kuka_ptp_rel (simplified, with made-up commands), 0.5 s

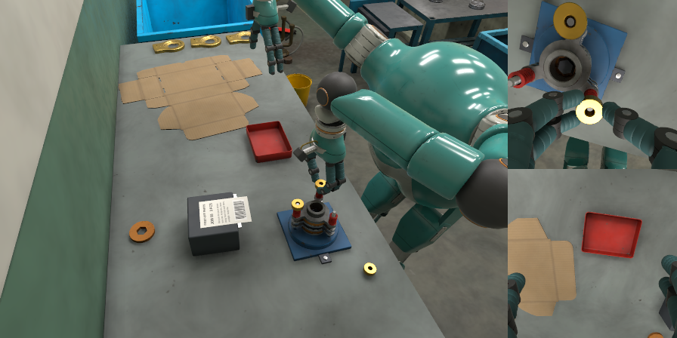R joints 150 87 -85 108 126 -109 -33, 401 -259 271, 0 0 -100, 0 100 0, 126, tips 0 -75 146, 12 74 147, -12 74 147. L joints 131 62 -78 116 -69 90 -1, 418 89 125, 2 1 -100, 11 -99 -1, 17, tips 0 17 144, 12 -16 146, -12 -18 146. Torso joints 386. Base. Camera 772 549 715, -27 -66 -70, -92 40 -1

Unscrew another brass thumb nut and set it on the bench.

R: PTP_REL {A1 0.06, A2 -0.02, A3 0.04, A4 -0.13, A5 0.00, A6 -0.10, A7 -0.05}
L: PTP_REL {A1 5.44, A2 0.58, A3 -6.92, A4 -0.84, A5 2.76, A6 -3.56, A7 58.95}
L: GRIP(1.8)
